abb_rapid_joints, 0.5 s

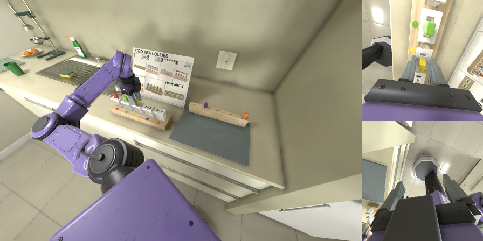R joints 150 63 74 120 79 141 -139, 328 -232 319, 0 0 -100, -57 -82 0, 94. L joints 108 118 90 110 36 137 53, 277 594 124, 0 0 -100, 91 41 0, 32. Torso joints 750. Head 46 50. Camera 104 56 562, 44 47 -77, 72 -69 0
T_ROB_R: MoveAbsJ [149.9,62.9,74.2,119.5,78.5,140.6,-139.1], vmax, fine, tool0;
T_ROB_R: g_MoveTo 94.0;
T_ROB_L: MoveAbsJ [107.6,118.0,90.2,109.6,35.6,137.2,53.4], vmax, fine, tool0;
T_ROB_L: g_MoveTo 32.1;
Set_torso [750.3];
Set_head [46.4,50.0];

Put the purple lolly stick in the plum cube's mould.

T_ROB_R: MoveAbsJ [149.9,63.0,74.2,119.6,78.5,140.6,-139.1], vmax, fine, tool0;
T_ROB_L: MoveAbsJ [104.0,116.1,97.1,108.2,34.1,143.0,49.8], vmax, fine, tool0;
